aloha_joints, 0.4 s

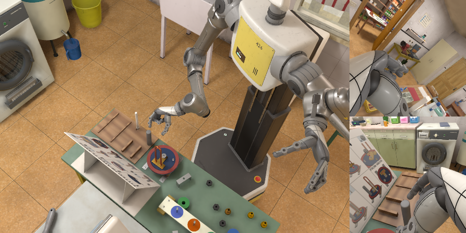R joints 12 16 -60 107 -32 -96 137, 520 -78 965, 54 26 -80, 43 -90 -1, 38, tips 12 13 134, 16 88 135, 7 47 80, -11 43 71. L joints -13 78 69 144 -133 106 -44, 398 519 1517, 97 9 -22, 10 -99 5, 104, tips 9 10 133, 25 -112 135, 6 -113 135, -11 -113 131. Torso joints 931. Base. Camera 890 697 2363, -29 -47 -83, -87 48 3
[-0.221, 1.366, 1.210, 2.507, -2.321, 1.856, -0.769, 1.00, 0.009, 0.010, 0.133, 0.025, -0.112, 0.135, 0.006, -0.113, 0.135, -0.011, -0.113, 0.131, 0.213, 0.286, -1.054, 1.864, -0.558, -1.679, 2.399, 0.37, 0.012, 0.013, 0.134, 0.016, 0.088, 0.135, 0.007, 0.047, 0.080, -0.011, 0.043, 0.071, 0.931, 0.000, 0.000, 0.000]

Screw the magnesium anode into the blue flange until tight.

[-0.224, 1.361, 1.210, 2.504, -2.324, 1.852, -0.774, 1.00, 0.009, 0.010, 0.133, 0.025, -0.112, 0.135, 0.006, -0.113, 0.135, -0.011, -0.113, 0.131, 0.185, 0.416, -1.023, 1.927, -0.501, -1.569, 2.361, 0.37, 0.012, 0.014, 0.134, 0.016, 0.088, 0.135, 0.007, 0.047, 0.079, -0.011, 0.043, 0.071, 0.931, 0.000, 0.000, 0.000]
